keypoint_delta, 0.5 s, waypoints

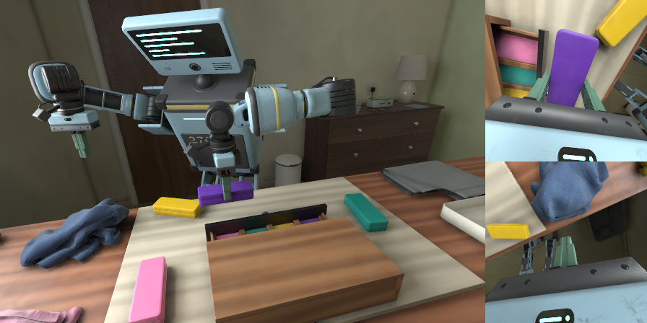R -478 240 675, -1 100 1, -100 -1 -1, 0. L -63 342 605, 0 100 1, -21 -1 98, 58. Base. Camera 1277, -2 39 92, 100 5 0

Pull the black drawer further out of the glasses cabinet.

R499500500507500501498500500 L500500500502500496498500505 B500521514
